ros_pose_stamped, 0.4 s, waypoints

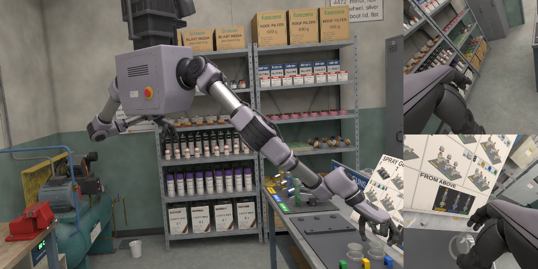R 189 -777 65, 0 -1 -100, 18 -98 1, 57, tips 15 11 124, 24 83 126, 5 83 125, -11 40 66, -27 38 59. L 401 362 323, 0 0 -100, -100 0 0, 96, tips 15 12 123, 26 -105 124, 5 -106 125, -16 -106 122, -40 -102 103. Base. Camera -932 -1012 583, 76 64 -13, 64 -77 -8
right_pose: {position: {x: 0.1886, y: -0.7767, z: 0.0649}, orientation: {x: 0.996, y: 0.090, z: -0.001, w: 0.004}}
right_gripper: {position: 0.0572}
right_thumb: {thumb_x: 0.0151, thumb_y: 0.0107, thumb_z: 0.1243}
right_index: {index_x: 0.0237, index_y: 0.0826, index_z: 0.1258}
right_middle: {middle_x: 0.0050, middle_y: 0.0833, middle_z: 0.1253}
right_ring: {ring_x: -0.0113, ring_y: 0.0400, ring_z: 0.0656}
right_little: {little_x: -0.0271, little_y: 0.0377, little_z: 0.0590}
left_pose: {position: {x: 0.4007, y: 0.3619, z: 0.3225}, orientation: {x: 0.707, y: -0.707, z: 0.000, w: 0.000}}
left_gripper: {position: 0.0960}
left_thumb: {thumb_x: 0.0150, thumb_y: 0.0120, thumb_z: 0.1231}
left_index: {index_x: 0.0259, index_y: -0.1054, index_z: 0.1244}
left_middle: {middle_x: 0.0050, middle_y: -0.1062, middle_z: 0.1253}
left_ring: {ring_x: -0.0161, ring_y: -0.1063, ring_z: 0.1217}
left_little: {little_x: -0.0397, little_y: -0.1020, little_z: 0.1032}
base: {forward: 0.0000, left: 0.0000, turn_left: 0.000}

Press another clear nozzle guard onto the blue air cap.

right_pose: {position: {x: 0.1853, y: -0.7767, z: 0.0353}, orientation: {x: 0.996, y: 0.092, z: -0.001, w: -0.001}}
right_gripper: {position: 0.0563}
right_thumb: {thumb_x: 0.0151, thumb_y: 0.0117, thumb_z: 0.1243}
right_index: {index_x: 0.0241, index_y: 0.0825, index_z: 0.1259}
right_middle: {middle_x: 0.0050, middle_y: 0.0823, middle_z: 0.1253}
right_ring: {ring_x: -0.0115, ring_y: 0.0401, ring_z: 0.0649}
right_little: {little_x: -0.0274, little_y: 0.0376, little_z: 0.0591}
left_pose: {position: {x: 0.4007, y: 0.3623, z: 0.3226}, orientation: {x: 0.707, y: -0.707, z: 0.000, w: 0.000}}
base: {forward: 0.0001, left: 0.0001, turn_left: 0.000}
